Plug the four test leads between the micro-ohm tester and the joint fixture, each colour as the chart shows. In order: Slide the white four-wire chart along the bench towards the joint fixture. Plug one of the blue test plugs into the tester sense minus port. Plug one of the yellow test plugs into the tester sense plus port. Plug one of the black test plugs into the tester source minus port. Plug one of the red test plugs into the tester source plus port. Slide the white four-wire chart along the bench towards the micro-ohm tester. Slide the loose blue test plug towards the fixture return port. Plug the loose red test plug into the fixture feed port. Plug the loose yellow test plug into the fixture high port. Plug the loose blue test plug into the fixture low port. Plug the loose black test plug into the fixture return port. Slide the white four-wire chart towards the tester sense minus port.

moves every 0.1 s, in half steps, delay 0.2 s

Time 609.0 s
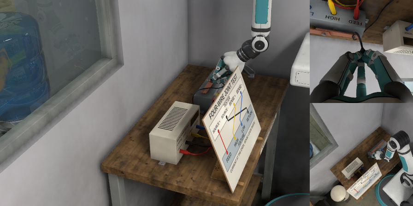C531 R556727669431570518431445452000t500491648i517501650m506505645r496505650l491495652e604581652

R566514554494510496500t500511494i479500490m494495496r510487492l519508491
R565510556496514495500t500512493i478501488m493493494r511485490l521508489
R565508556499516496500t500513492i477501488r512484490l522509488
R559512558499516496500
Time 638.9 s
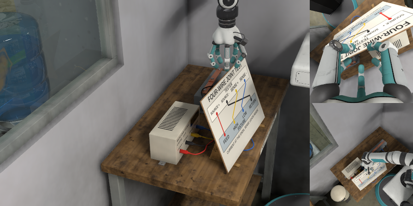C531 R557684618503600498410504543060t500463646i535489647m523531647r478530647l464488647e636559619

R444470500495524483500
R453474501496522484500
R461478500497518488500
R472482500496514491500
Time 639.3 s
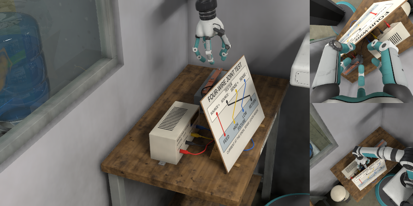C531 R545677618516598493421517559060t500462646i536488647m523531647r478531647l464488647e624562620

R480486499497510493500
R490492502
hold
hold
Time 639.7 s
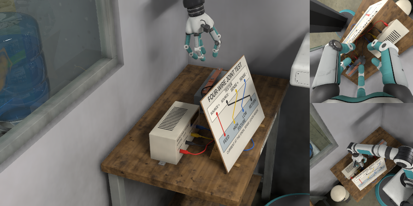C531 R539674618522597489429524566060t500462646i536488647m523531647r478531647l464488647e616566621

R504498500
hold
hold
R503498503
hold
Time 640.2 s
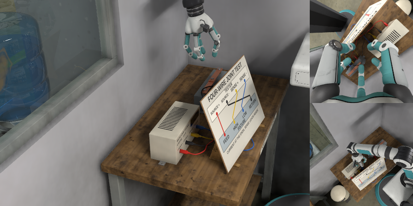C531 R538674618522597489429524566060t500462646i536488647m523531647r478531647l464488647e615566621

hold
hold
hold
hold
R503498503
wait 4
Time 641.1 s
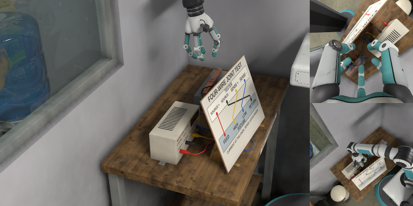C531 R539674618522597489429524566060t500462646i536488647m523531647r478531647l464488647e615566621

hold
hold
hold
hold
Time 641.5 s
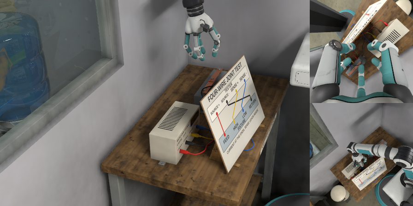C531 R539674618522597489429524566060t500462646i536488647m523531647r478531647l464488647e615566621

hold
hold
hold
hold
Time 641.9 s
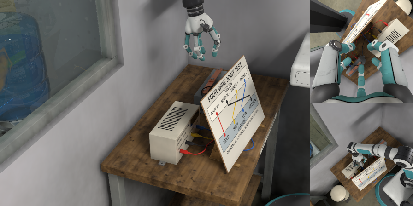C531 R539674618522597489429524566060t500462646i536488647m523531647r478531647l464488647e615566621

done
